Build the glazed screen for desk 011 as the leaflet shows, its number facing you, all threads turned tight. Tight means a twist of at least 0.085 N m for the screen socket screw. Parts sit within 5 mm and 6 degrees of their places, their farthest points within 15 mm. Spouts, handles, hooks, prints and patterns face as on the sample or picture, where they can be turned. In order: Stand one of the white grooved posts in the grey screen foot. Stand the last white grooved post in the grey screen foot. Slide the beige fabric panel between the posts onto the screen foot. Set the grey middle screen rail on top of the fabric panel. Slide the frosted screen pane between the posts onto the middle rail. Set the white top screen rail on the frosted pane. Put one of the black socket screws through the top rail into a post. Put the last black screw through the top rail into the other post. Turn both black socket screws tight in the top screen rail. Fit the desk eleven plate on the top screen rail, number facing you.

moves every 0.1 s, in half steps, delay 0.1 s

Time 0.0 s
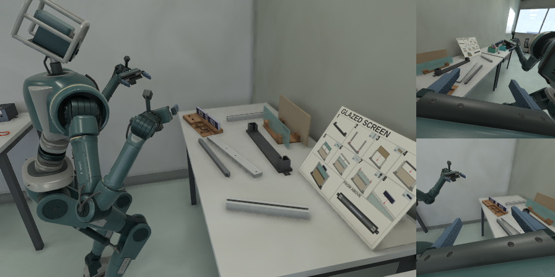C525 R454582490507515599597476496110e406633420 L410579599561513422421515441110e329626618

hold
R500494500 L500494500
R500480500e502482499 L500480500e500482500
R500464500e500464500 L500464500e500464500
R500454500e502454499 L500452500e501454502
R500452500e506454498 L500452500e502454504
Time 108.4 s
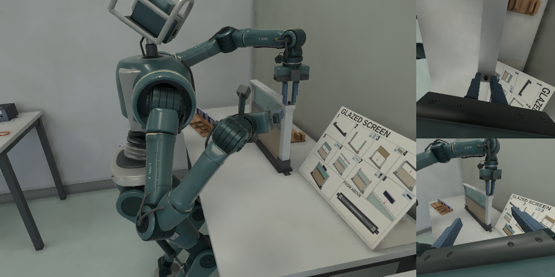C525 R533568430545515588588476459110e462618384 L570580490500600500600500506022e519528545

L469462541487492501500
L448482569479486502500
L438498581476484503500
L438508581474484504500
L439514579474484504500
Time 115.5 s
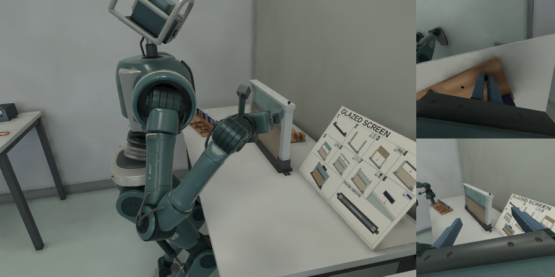C525 R533568430545515588588476459110e462618384 L465646643500600500526500596009e403566608

R515504509485498491460 L500478500
R532508520470496480460 L506454498
R544512528461492473460 L528446484497506497500
R549514530456490471460 L553446470493510492500
R548514532453486469460 L570446459492514490500e521506513
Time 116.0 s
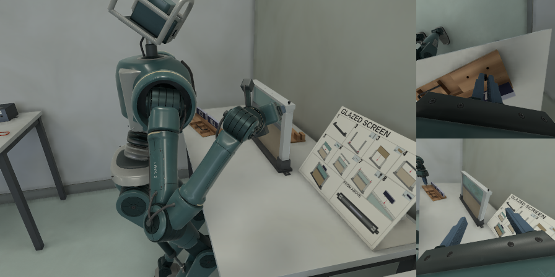C525 R539569434545525586585458468086e468614379 L467638642501600499528500596009e403564608

R545512531453484469460 L578446453491514489500e526510515
R541512531454482471460 L584446451490516487500
R533514534455478473463 L586444452490518487500
R530514535455474473500 L587442454490518487500
R525512535455472475500 L586442456491518489500
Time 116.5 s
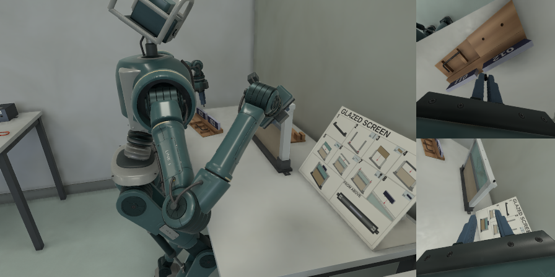C525 R551573443540552575569429512036e484596367 L491622628512599489543505590009e411565613

R518510529461474479500 L576446463494516490500
R515510522468478485500e549444497 L565452469494514490500
R514508524468476485500e571494527 L564450472493516492500
R515508533464470485500e591510547 L573442472493518492500
R516508539462464485500e594504555 L580434469494520491500
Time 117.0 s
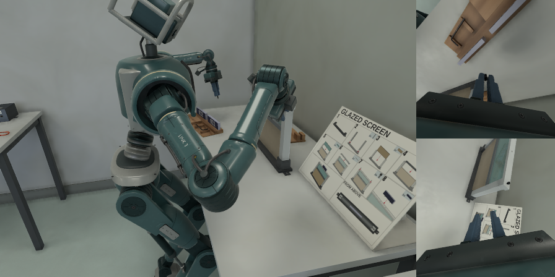C525 R556576451534570563549430552022e499578364 L511607619518596480557506582009e425561619

R516506539460462486500 L580430468497522493500
R517504541461460488500 L576430463500522496500
R517500543463460489500 L573430457504520498500
R516498545464458491500e570464566 L571434452507520501500
R517494547465458493500e561440559 L566436445512520504500
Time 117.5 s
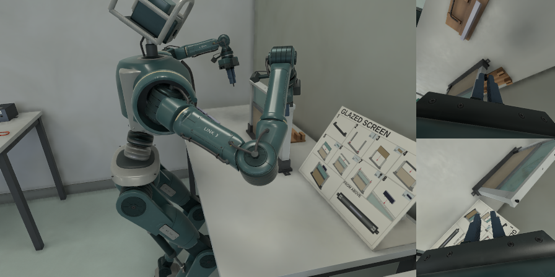C525 R561577462522587545515452586022e523577382 L532588609517596476572504569009e447553622

R518492551465458495500e553424556 L560438441517520506500
R519490553467456498500e547416563 L555442439521518509500
R519486553468456500500 L552446438522518511500
R520486554468456502500 L551458438521518513500
R518490555469456504500 L546476443520516511500
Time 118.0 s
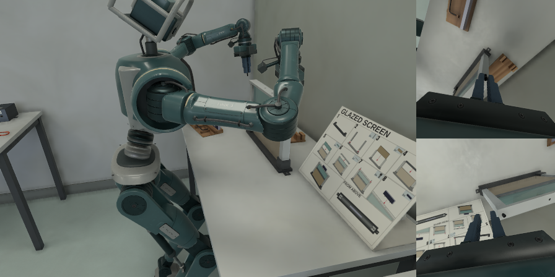C525 R566574476510597521476482595022e538559400 L548572592506599491584500555009e472540617

R517490553473456507500e512398571 L533504459515510509500
R517494547477460507500e500394558 L517522478507506506500e527496481
R515500533483472505500e497436551 L506518493
R507512523491482504500e500472537
R506510509496492502500
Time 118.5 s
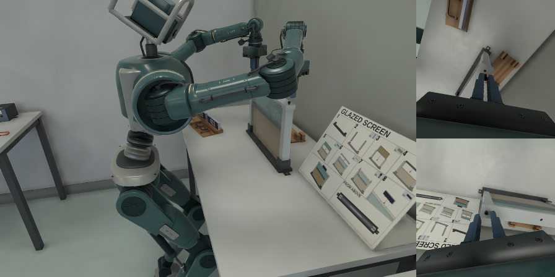C525 R570574488500600501445499583022e542540421 L554573585500600500587501549009e485535609

hold
R500500500
hold
hold
L496506502502500499500
L494512502503500501500
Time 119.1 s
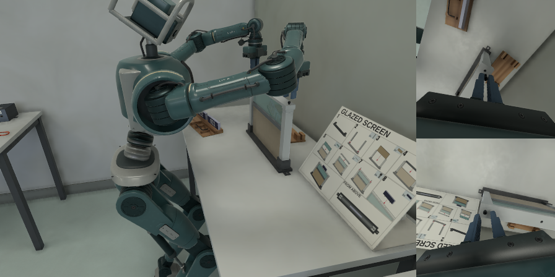C525 R571574489500600500443500582022e542539423 L554574585500600500587500549009e485535609

L496512502
L498510501
L500506500
hold
L500500500
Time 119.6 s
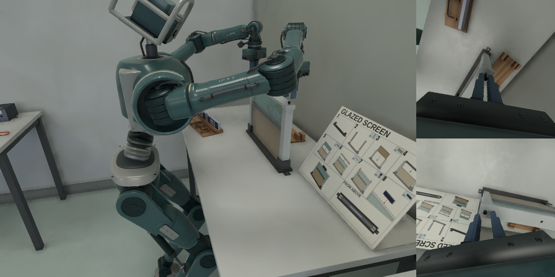C525 R571574489500600500443500582022e542539422 L553576585499600501587500549009e484536610

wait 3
L500502500
L501508502
L499512503
L498512501
L500510500
L502512499
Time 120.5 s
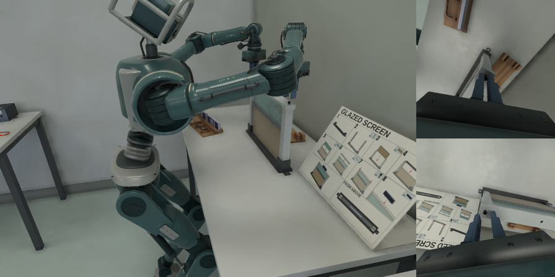C525 R571574489500600500443500582022e542539422 L553579585499600501587500549009e484537610

L500512500
L500510500
L500500500
hold
hold
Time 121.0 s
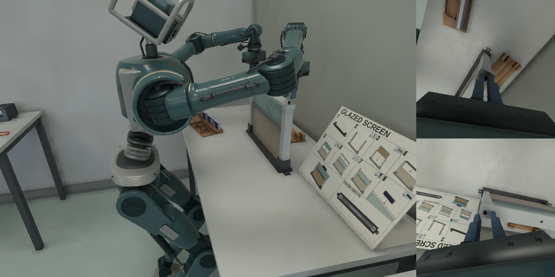C525 R571574489500600500443500582022e542539422 L553580585499600500587500549009e484538610

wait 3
R500502500
R500506500
R502510499
R502512499
R500512500
R500512500
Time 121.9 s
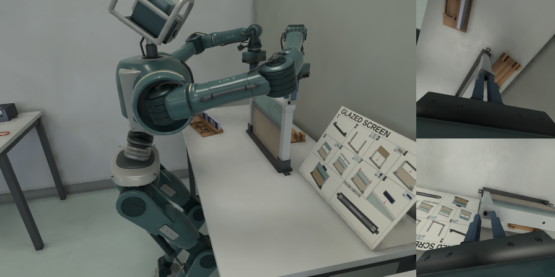C525 R571576489500600500443500582022e542540422 L553580585499600500587500549009e484538610

R500512500
R500512500
R501512497
R501510497
R500510500
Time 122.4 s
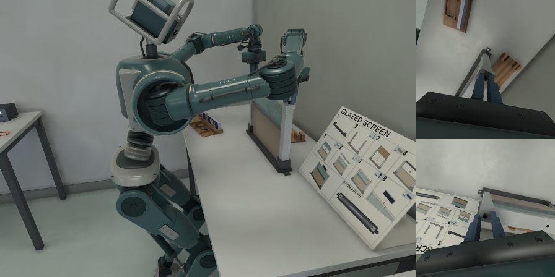C525 R571579489500600500443500582022e542541422 L553580585499600500587500549009e484538610

R499512503
R500500500
hold
hold
hold
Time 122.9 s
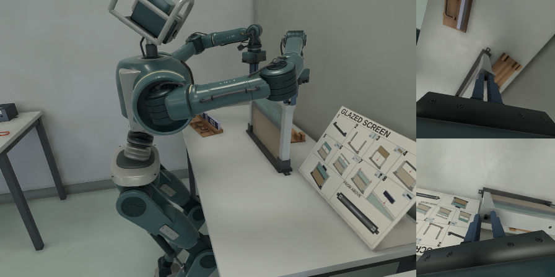C525 R571580489500600500443500582022e543542421 L553580585499600501587500549009e484538610

hold
hold
R498496501
R496492502500500500478
R498492501
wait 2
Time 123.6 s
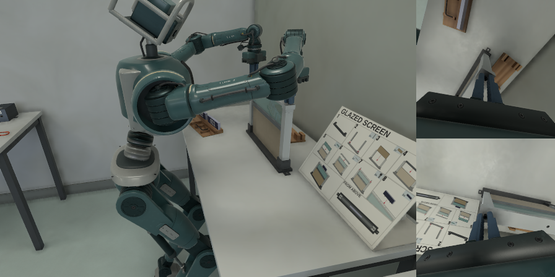C525 R571579489500600500443500582009e542541421 L553580585499600501587500549009e484538610

hold
hold
R500498500500528500500 L500500500500528500500
R500498500500560500500 L500500500500560500500
R500498500500582500500 L500500500500582500500
R500498500500596500500 L500500500500596500500
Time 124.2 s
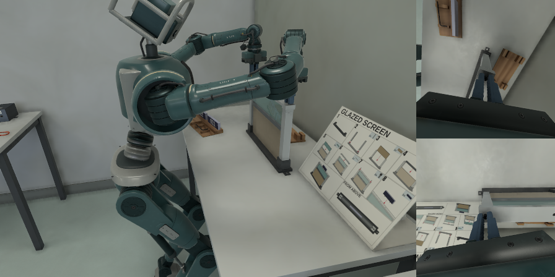C525 R571579489500600500469500595009e542541421 L553580585499600500598501521009e484538611

R500498500500604500500 L500500500500602500500
R500498500500606500500 L500500500502604499500
R500498500500604500500 L500500500502604499500e500500500
R500498500500604500500 L500500500500606500500
R500500500500606500500e497488497 L500500500501606502500
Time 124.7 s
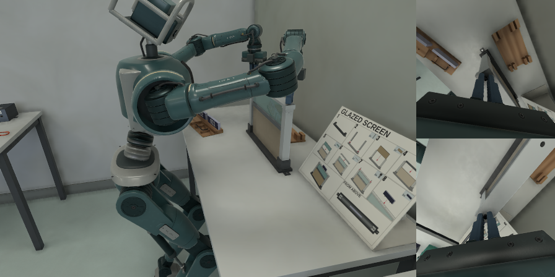C525 R571579489500600500561500580009e542539421 L553580585499600500574501432009e484540611

R500500500500606500500 L500500500502604499500
R500500500500604500500 L498500501502604499500
R500500500500604500500 L498500501500606500500
R500500500500606500500e495486498 L500500500501604502500
R500500500500606500500 L500500500503604501500
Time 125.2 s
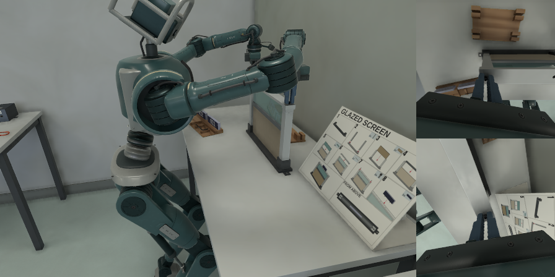C525 R571579489500600500600500494009e541537421 L553580585499600500484500401009e485541611

R500500500501604502500 L500500500502604499500e498500501
R500500500500604500500 L501500502500604500500
R500500500500606500500 L501500502500606500500
R500500500500606500500 L501500502502606499500
R500500500500604500500 L500500500502604499500
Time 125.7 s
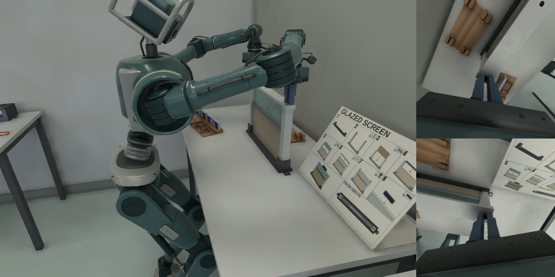C525 R571579489500600500558499419009e540533421 L553580585499600500414499449009e485543611

R500500500500604500500e493482499 L500500500503604501500
R500500500502604499500 L500500500502604499500
R500500500500606500500 L500500500500606500500e498500501
R500500500501606502500 L500500500500604500500
R500500500500604500500 L500500500500604500500
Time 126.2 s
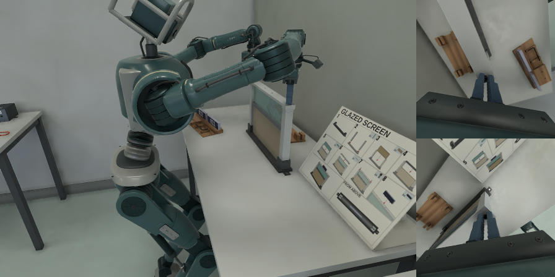C525 R571579489500600499456499410009e539529421 L553580585499600501414499552009e485544611

R500500500500604500500 L500500500500606500500
R500500500500604500500 L500500500500604500500
R500500500500590500500 L500500500500588500500e500498500
R500500500500570500510 L500500500500572500510
R500500500500540500507 L502500499500542500507
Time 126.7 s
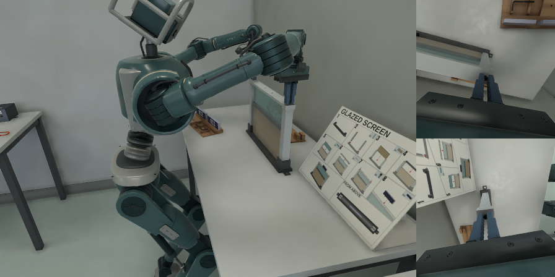C525 R571579489500600500402500479009e537526422 L553580586499600500487500599009e485545611

R500500500500514500500
L500500500
hold
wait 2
R500500500500472500500 L500500500500472500500
R500500500500440500500 L500500500500440500500
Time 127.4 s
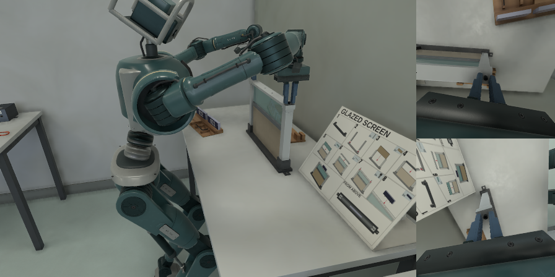C525 R571579489500600500400500491016e537525422 L553580585499600500499500600016e486545611

R499500498500414500500e503508497 L500500500500414500500
R499500498500400500500 L500500500500400500500
R500500500500394500500 L500500500500392500500
R500500500500394500500 L500500500500390500500e497490499
R500500500500392500500 L500500500500392500500
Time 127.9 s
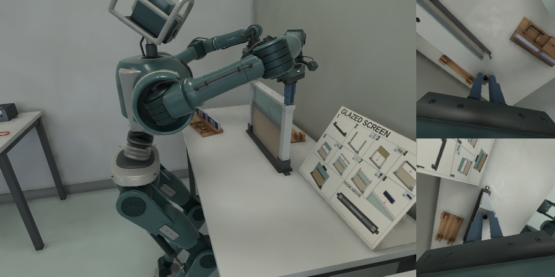C525 R571579489500600500429499430016e538528421 L553580586499600501436499577016e486544611

R500500500502392499500 L500498500500392500500
R502500499502392499500 L500500500499390498500
R500500500500392500500 L500500500499392498500
R499500503499392498500e503506501 L500500500500392500500
R498500501499392498500 L500500500500390500500
